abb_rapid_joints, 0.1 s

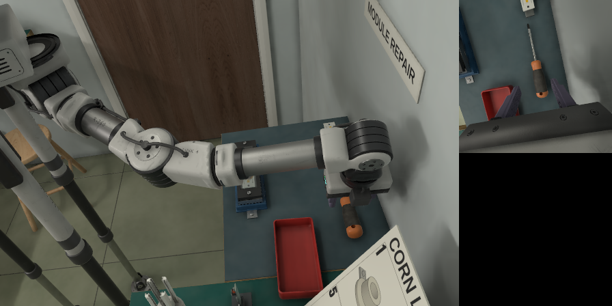R joints 71 84 -72 43 -91 100 -93, 703 -483 88, 11 26 -96, 91 -42 -1, 61. Torso joints 669. Camera 358 -880 759, 20 69 -70, 89 -43 -16
MoveAbsJ [71.1,84.1,-71.7,42.8,-91.2,99.8,-93.0], vmax, fine, tool0;
g_MoveTo 60.8;
Set_torso [669.5];

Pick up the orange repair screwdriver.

MoveAbsJ [69.9,84.5,-72.0,40.0,-91.6,99.4,-94.6], vmax, fine, tool0;
